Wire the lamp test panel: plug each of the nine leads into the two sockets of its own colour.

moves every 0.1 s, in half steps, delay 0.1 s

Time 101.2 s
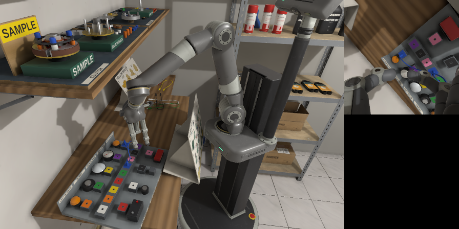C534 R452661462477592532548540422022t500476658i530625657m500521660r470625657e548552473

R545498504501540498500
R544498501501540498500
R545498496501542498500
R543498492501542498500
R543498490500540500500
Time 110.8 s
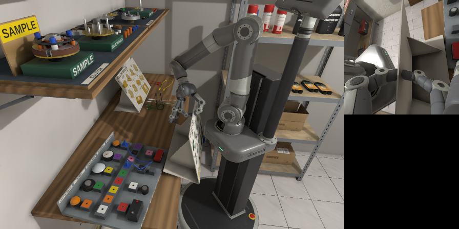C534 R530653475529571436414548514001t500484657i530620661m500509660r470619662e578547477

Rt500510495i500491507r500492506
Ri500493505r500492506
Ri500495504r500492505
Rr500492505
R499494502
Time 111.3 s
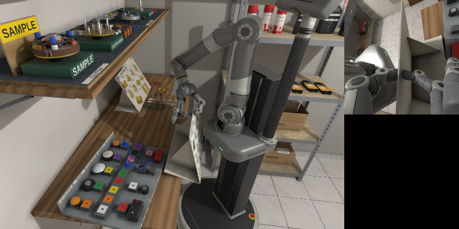C534 R530653475529571436413548514001t500485658i530608670m500509660r470608670e579547476

R496488502r500493504
R492482501i500499500r500494503
R488476503
R484470505i500498501m500483489r500496502
R480466507i500495503r500496502
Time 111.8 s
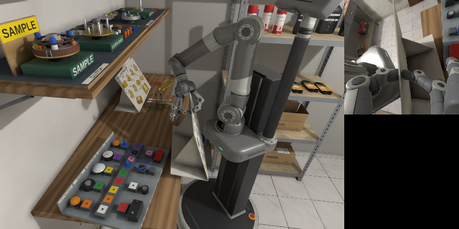C534 R527647476529571436413548514000t500486657i530607671m500509660r470599675e579547476

R480468510i500494504
R481474508
R488486506
Ri500501499r500499500
hold
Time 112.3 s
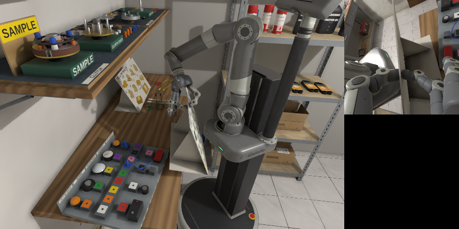C534 R524642477529571436414548514000t500487657i530601674m500509660r470596676e578547477

hold
R500498507i500499500r500499500
R500498517i500497501
R497498528500502500500
R495498534i500496502
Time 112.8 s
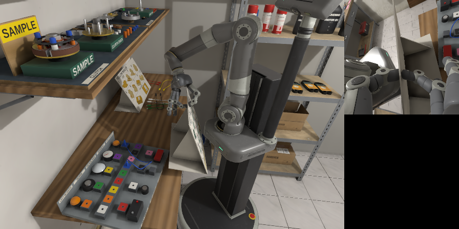C534 R523642480529571436413548514000t500487657i530600674m500509660r470594676e577547477

R493498542i500495502
R491498548501502498500
R493498552
R492498554500500500500
R492498551500502500500
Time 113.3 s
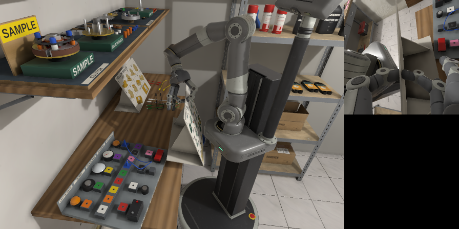C534 R521642493528571435414548516000t500487657i530595676m500508660r470594676e571547482

R493498550502502501500
R493500550
R492500551
R490500553500502500500
R490502553
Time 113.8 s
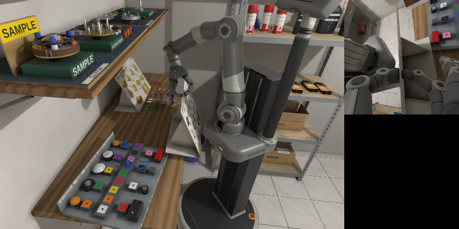C534 R518642507526571435413547517000t500487657i530595676m500508660r470594676e564549488

R492502551e480510533
R491502548500500500500e483510532
R490504550500502503500
R486506549
R480510547500502500500t500507496m500484488
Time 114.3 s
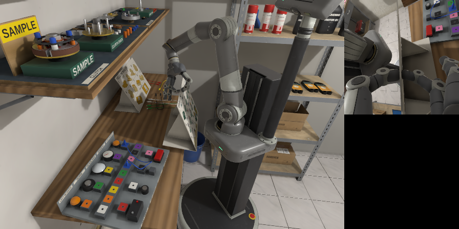C534 R515643521524572435413545518000t500487657i530595676m500508660r470594676e557552496

R474514541
R469518532502502501500
R464520521
R466518512
R468518509
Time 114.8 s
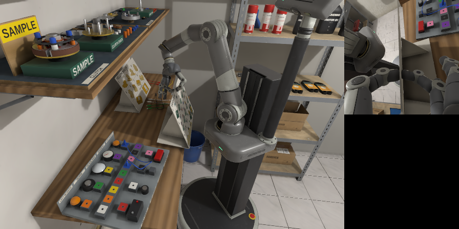C534 R506648530523572434413545519000t500487657i530595676m500508659r470594676e547557506

R471516508500502500500
R474514505
R478510503502502501500
R480510503
R486508502
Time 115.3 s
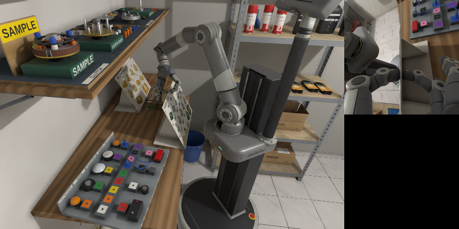C534 R500652532522572434413545521000t500487656i530595676m500507659r470594676e543560509

R489508502
hold
hold
hold
R501500498499500502500t500503501m500487493
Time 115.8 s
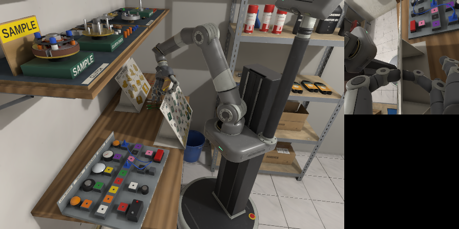C534 R497653532522572434413545521000t500487656i530595676m500507659r470594676e541561510

Rt500488515i500499501m500506511r500499501
Rt500460524i500497501m500537524r500498501
Rt500436520m500575520r500497501
R500500500t500435508i500497501r500497501
Rt500452498m500541500
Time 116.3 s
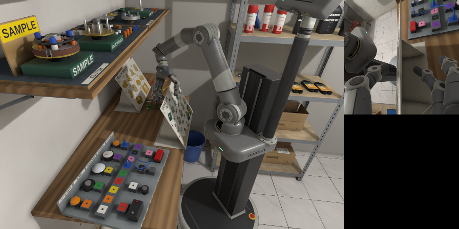C534 R498653532521572434413544520086t500445681i530592677m500555684r470592677e541561510

Rm500520496
Rm500513496
Rt500494498
R500492497t500505499i500491501m500496498r500491501
R498480493502500501500t500510499i500487500m500490499r500487500
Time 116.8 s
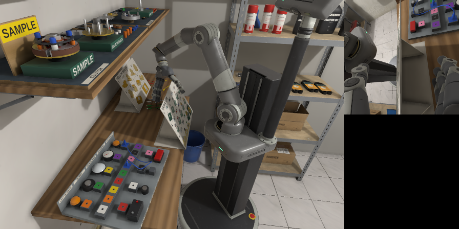C534 R497653532521572434413544520152t500409677i530591678m500589679r470591678e541561510

R492472477502502504500i500488500m500489499r500488500
R485472454501506508500t500509499i500490499m500490499r500490499
R481470436496512512500t500507499i500489500m500488500r500489500
R484460428490520517500t500507500i500488500m500488500r500488500
R486454425487524518500t500507500i500488500m500487500r500488500
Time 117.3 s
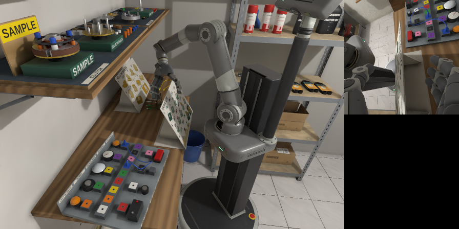C534 R494645520511573432411538526124t500423676i530571678m500571678r470571678e547556503

R486454422487524518500t500507500i500488500m500488500r500488500
R480464420492520517500t500508500i500488500m500488500r500488500
R474474418500518513500t500508499i500488500m500487500r500488500
R469486417506516509500t500509499i500488500m500488500r500488500
R465500419512512507500t500510500i500488500m500488500r500488500
